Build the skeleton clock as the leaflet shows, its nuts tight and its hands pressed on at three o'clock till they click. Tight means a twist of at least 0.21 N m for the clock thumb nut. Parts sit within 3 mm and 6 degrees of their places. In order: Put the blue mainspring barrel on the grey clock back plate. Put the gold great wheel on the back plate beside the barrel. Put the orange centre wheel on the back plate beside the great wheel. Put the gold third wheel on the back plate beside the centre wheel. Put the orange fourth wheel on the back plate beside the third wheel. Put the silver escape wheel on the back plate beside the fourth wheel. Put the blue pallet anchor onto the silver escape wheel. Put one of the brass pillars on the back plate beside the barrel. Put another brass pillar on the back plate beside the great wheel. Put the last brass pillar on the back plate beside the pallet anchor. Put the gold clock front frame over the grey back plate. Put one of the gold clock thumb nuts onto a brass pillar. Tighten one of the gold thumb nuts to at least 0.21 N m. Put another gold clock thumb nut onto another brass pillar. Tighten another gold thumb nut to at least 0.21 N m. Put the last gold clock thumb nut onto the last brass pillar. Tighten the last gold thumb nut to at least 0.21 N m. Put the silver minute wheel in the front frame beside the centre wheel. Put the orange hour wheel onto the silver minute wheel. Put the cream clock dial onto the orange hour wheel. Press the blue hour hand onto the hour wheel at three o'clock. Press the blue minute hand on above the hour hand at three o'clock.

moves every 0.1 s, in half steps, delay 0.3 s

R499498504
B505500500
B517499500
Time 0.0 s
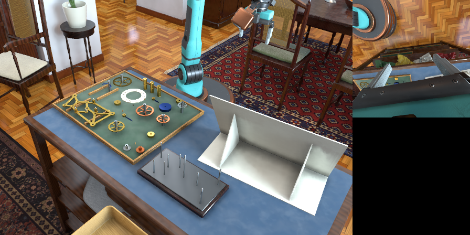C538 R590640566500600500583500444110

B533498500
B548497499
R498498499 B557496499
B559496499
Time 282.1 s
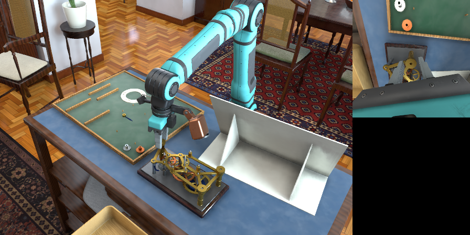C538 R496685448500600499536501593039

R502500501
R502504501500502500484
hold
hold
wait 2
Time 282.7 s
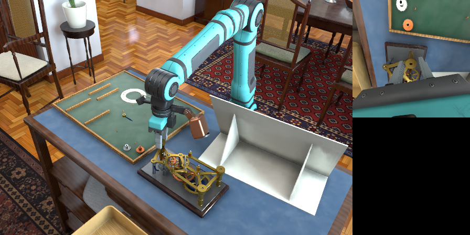C538 R496685448500600500534500594037

R502500501501500498493
hold
R502500501500500500504
hold
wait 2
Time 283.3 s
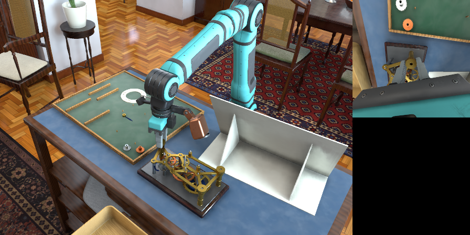C538 R496685448500600500535500594027

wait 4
R502500501500528500500
R502500501500558500500
R502500501500594500500
R502500501500618500500
R502500501500632500500
R502500501500640500500
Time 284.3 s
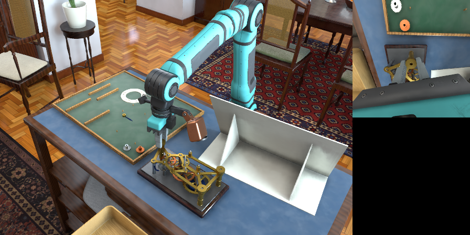C538 R496685448500600500550500587027

R502500501500640500500
R502500501500642500500
R502500501500642500500
R502500501500642500500
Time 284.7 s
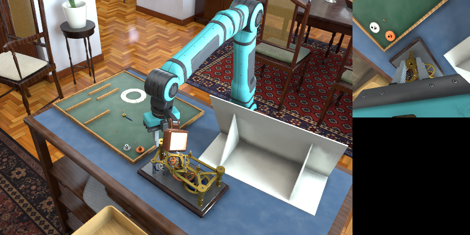C538 R496685447500600500597500526027

R502500501500642500500
R502500501500642500500
R502500501500642500500
R504500501500642500500
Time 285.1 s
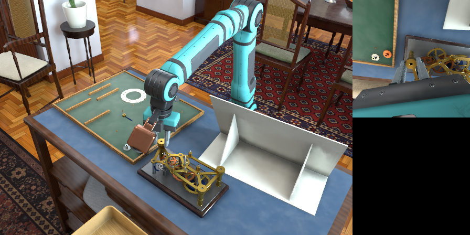C538 R496686447500600500588500452027

R504500501500642500500
R504500501500642500500
R504500501500642500500
R504500501500640500500
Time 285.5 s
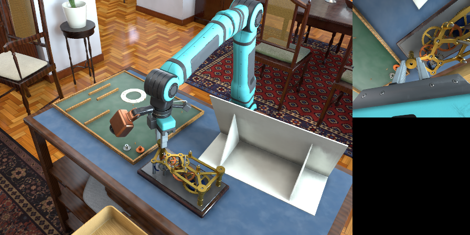C538 R496686448500600500530500405027

R502500501500640500500
R502500501500642500500
R503500499501642498500
R503500499500642500500
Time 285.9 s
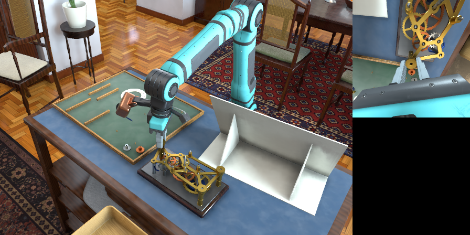C538 R496686448500600500465500406027

R503500499500642500500
R503500499498640499500
R503500499498628499500
R503500499498608499514
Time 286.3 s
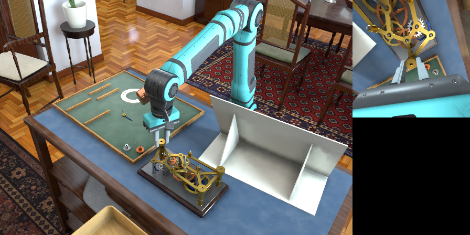C538 R496686448500600500410500457027

R503500499498572499508
R502498501499540497500
R501496503
hold
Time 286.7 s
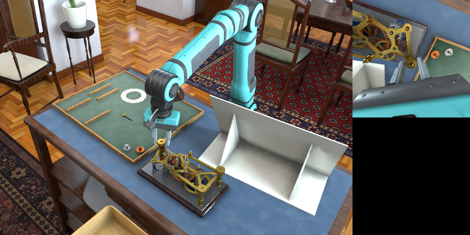C538 R496686447500600500404499527035

R501500503500500500500
R499502502502496501500
R501502503502472501500
R499500502500442500500
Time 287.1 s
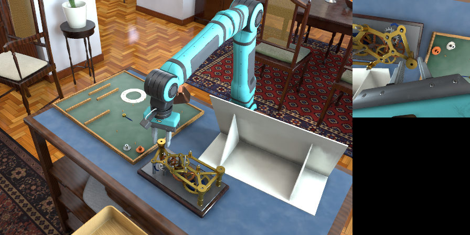C538 R496686447501600500406501533035

R501498503500404500500
R501498503498378499500
R501498503500360500500
R502498501500354500500
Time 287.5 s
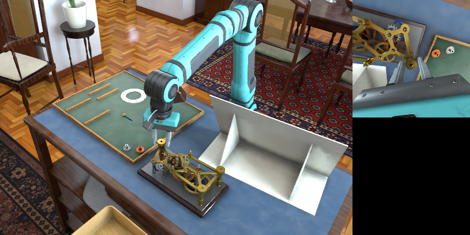C538 R496686448500600501401500517035

R502498501499350502500
R502498501499350502500
R501498503498350499500
R501496503498352499500
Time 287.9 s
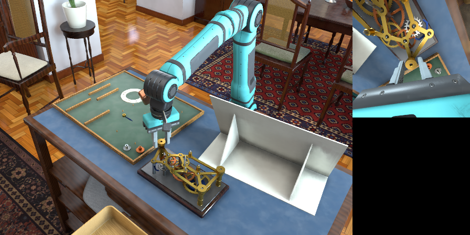C538 R496686448501600501422501438035

R501496503498352499500
R501496503497352501500
R502498501499350502500
R502498501499350502500
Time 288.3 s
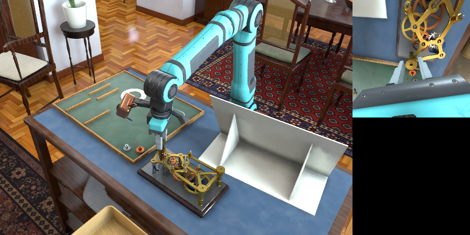C538 R496687448501600501481501402035

R500498500500350500500
R499498502498350499500
R499498502499350497500
R501498503498350499500
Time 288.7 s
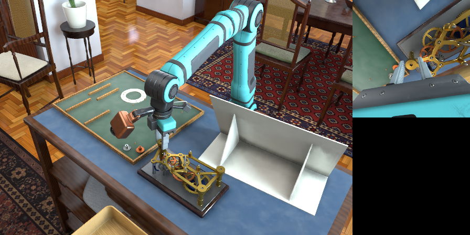C538 R496686448500600501558501419035

R501496503498352499500
R501496503498352499500
R501496503500352500500
R502498501500354500500
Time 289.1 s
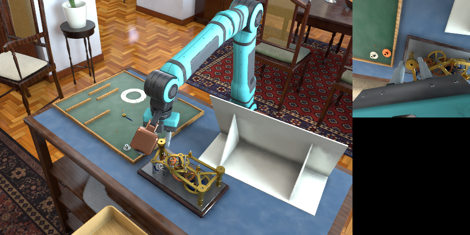C538 R496687448500600501599500487035

R502498501500368500500
R502498501501388498500
R499498502501426498500
hold
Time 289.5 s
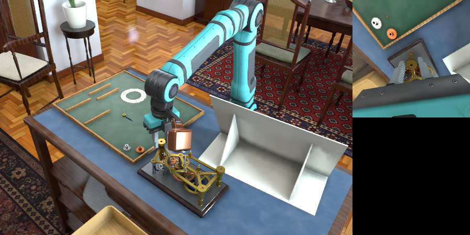C538 R496686448500600500579500562035

hold
R502498501500496500487
hold
hold
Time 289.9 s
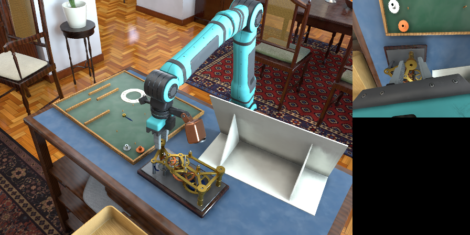C538 R496686448500600500547500588035

hold
hold
R502498501500500500493
hold
R502498501500500500504
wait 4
R502498501500528500500
R502498501500560500500
R502498501500598500500
R502498501500624500500
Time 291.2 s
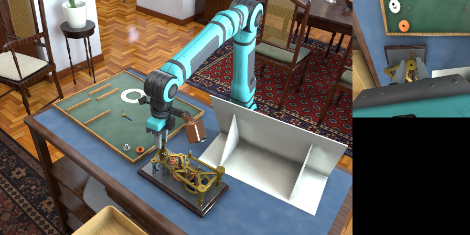C538 R496686448500600500547500588027

R502498501500640500500
R502498501500648500500
R502498501500650500500
R502498501499650502500
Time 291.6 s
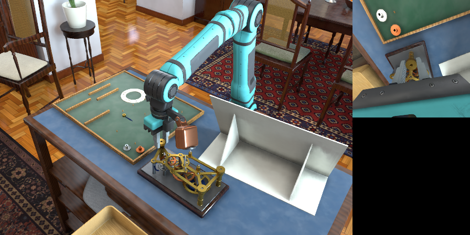C538 R496686448500600500578499563027

R502496501499650502500
R500496500502650501500
R500496500502650501500
R500496500502650501500
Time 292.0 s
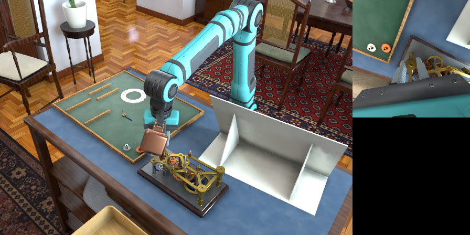C538 R496686448501600500599499488027

R500496500501650503500
R500496500501650503500
R499496502501650503500
R499496502501650503500
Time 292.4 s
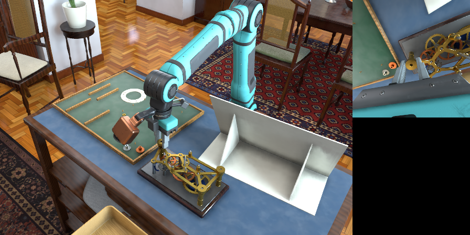C538 R496687448501600500559500420027

R499496502502650501500
R499496502502650501500
R499496502502650501500
R499496502502650501500
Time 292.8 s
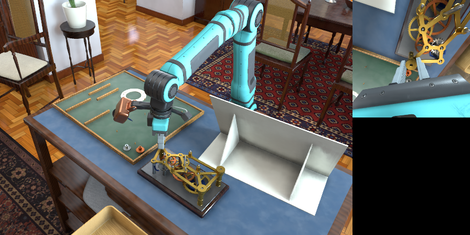C538 R496687448500600500482500402027

R501496503503650499500
R501496503501648498500
R501496503500632500500
R501496503500612500514
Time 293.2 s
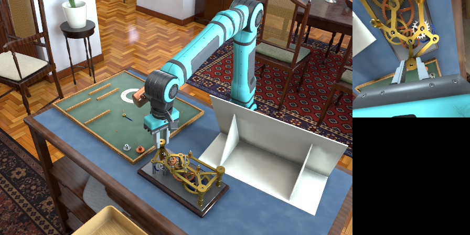C538 R496687447500600500416500445027

R501496503501574498508
hold
hold
R499498502500498500500
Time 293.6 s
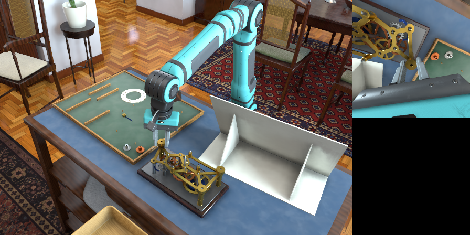C538 R496687447499600500401499517033

R501498503500472500500
R501498503500442500500
R502498501500406500500
R502498501500378500500
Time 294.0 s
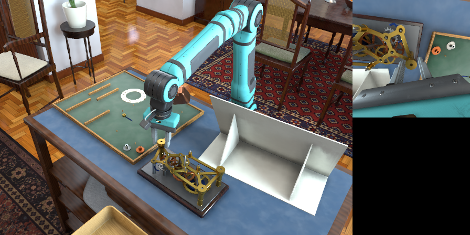C538 R496686448500600500406500533035

R502498501500360500500
R501496503500352500500
R501496503498350499500
R501496503498350499500
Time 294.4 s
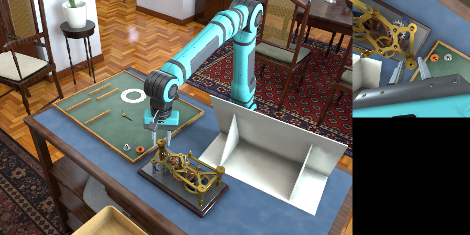C538 R496686448500600501401501484035

R501498503498352499500
R502498501497352501500
R502498501497352501500
R502498501497350501500
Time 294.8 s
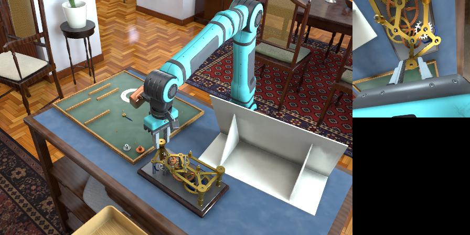C538 R496686448501600501444501417035

R501498503499350502500
R499498502500350500500
R499498502500350500500
R499496502498350499500
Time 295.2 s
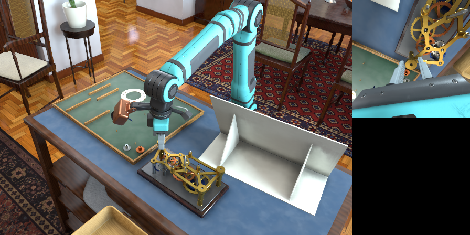C538 R496686448501600500521500402035

R501496503498352499500
R501496503498352499500
R502498501498352499500
R502498501500350500500
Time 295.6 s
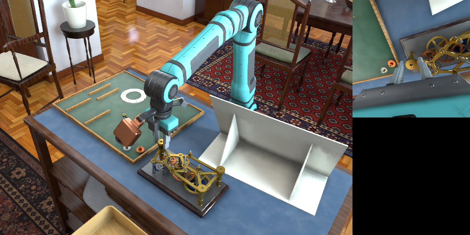C538 R496687448500600501580501440035

R502498501501350498500
R501498503501354498500
R499498502501368498500
R499498502499390497500
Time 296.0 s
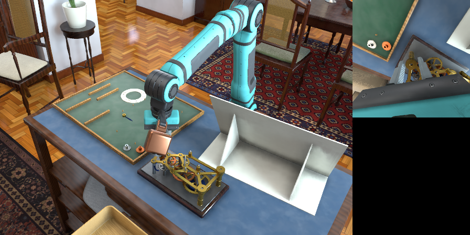C538 R496686448500600500599500516035

R502498501500426500500
R502498501
R502498501500486500500
R502496501500496500487
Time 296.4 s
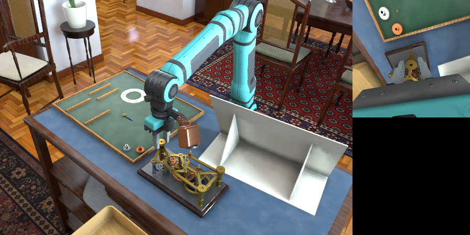C538 R496686448500600500562500579035

hold
R501496503500500500500
hold
hold
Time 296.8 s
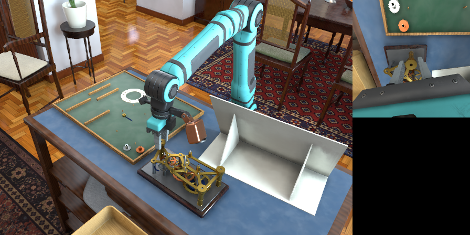C538 R496686448500600500547500588032

R501498503500500500493
R501498503500500500504
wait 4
R501498503500528500500
R501498503500560500500
R501498503500598500500
R501498503500624500500
R501496503500640500500
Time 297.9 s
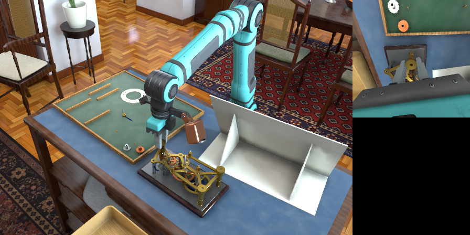C538 R496686448500600500552500585027

R501496503500648500500
R501496503500650500500
R501496503500650500500
R501496503500650500500
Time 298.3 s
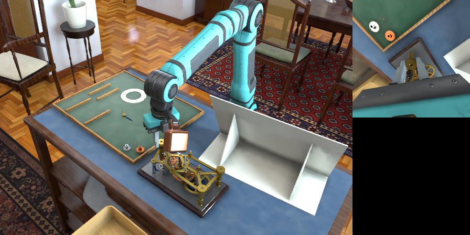C538 R496687448500600500596500527027

R501496503502648501500
R501496503502648501500
R501496503502648501500
R501496503502650501500
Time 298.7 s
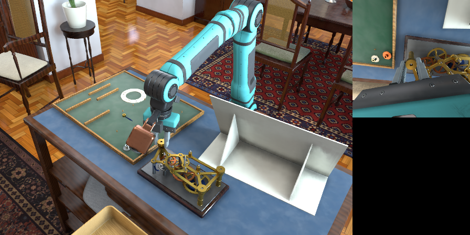C538 R496687448500600500591500458027

R501496503502650501500
R501496503502650501500
R501496503502650501500
R501496503502650501500
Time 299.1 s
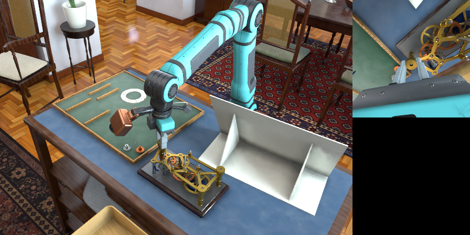C538 R496687448500600500532500405027

R501496503502650501500
R501496503502648501500
R501496503503648499500
R501496503501648498500
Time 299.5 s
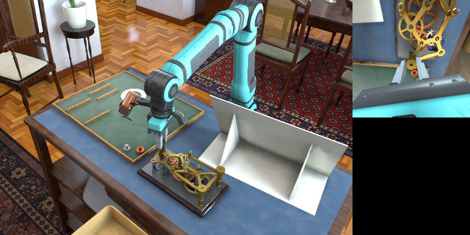C538 R496687448500600500453500412027

R501496503501646498500
R501496503501632498500
R501496503501612498515
R501496503501574498508
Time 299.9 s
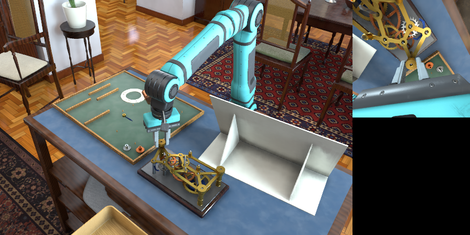C538 R496687448500600500404500473027

R501496503501540498500
R500498500
R500498500500500500500
R502498501500472500500
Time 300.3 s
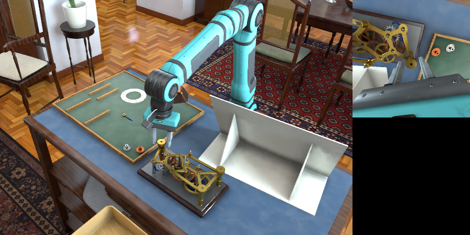C538 R496686448500600500405500530035

R502498501500442500500
R502498501500404500500
R501498503500378500500
R501498503500360500500
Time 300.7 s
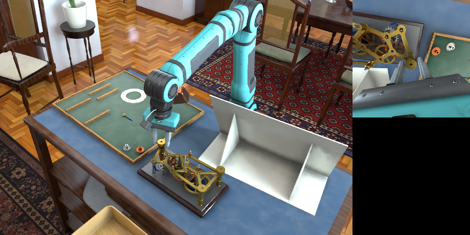C538 R496686448500600501404500528035

R501498503498354499500
R502498501498350499500
R502498501498350499500
R502498501499350502500
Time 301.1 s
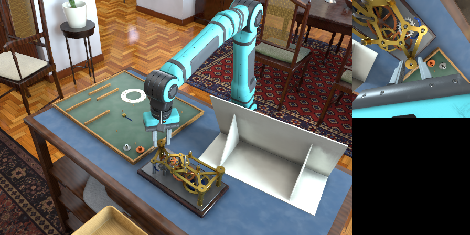C538 R496686448500600501406501465035

R501496503499350502500
R501496503499350502500
R501496503498352499500
R499498502498352499500
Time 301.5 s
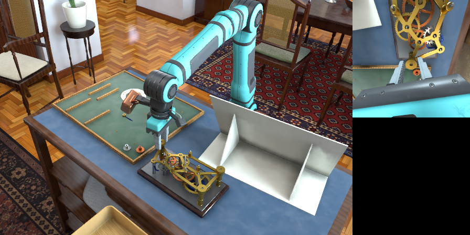C538 R496687448501600501461501408035

R499498502498352499500
R500498500498350499500
R502498501498350499500
R502498501498350499500
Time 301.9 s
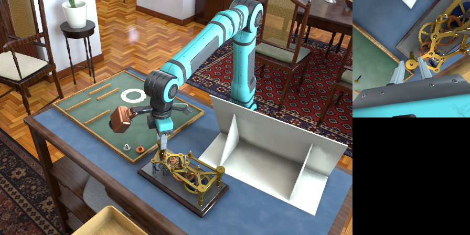C538 R496686448500600501540501408035

R501498503498350499500
R501496503498350499500
R501496503500352500500
R502496501500352500500
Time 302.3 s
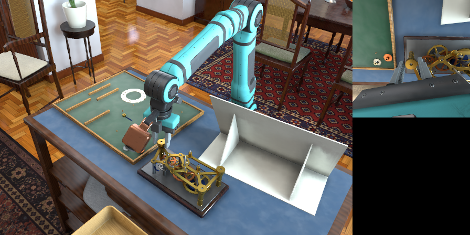C538 R496687448500600501594500466035

R502498501500354500500
R500498500501368498500
R499498502501388498500
R499498502501426498500
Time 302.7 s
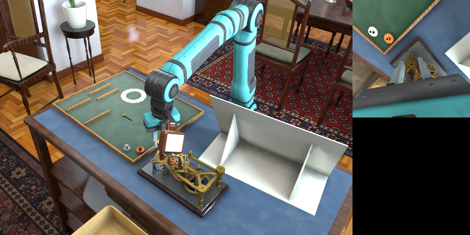C538 R496686448500600501589500545035

hold
hold
R502498501500498500487
hold
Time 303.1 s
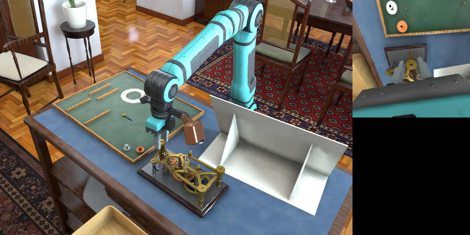C538 R496686448500600501548499588035

hold
hold
R502498501500500500493
R502498501500500500504
hold
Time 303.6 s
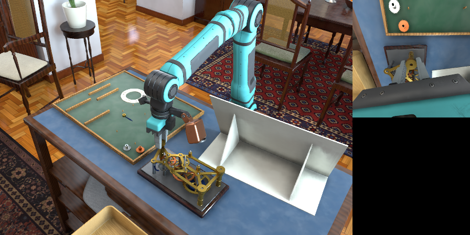C538 R496686448500600501547499588027

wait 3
R502498501500528500500
R502498501500558500500
R502498501500596500500
R502498501500622500500
R502498501500640500500
R502498501499648502500
R502498501499650502500
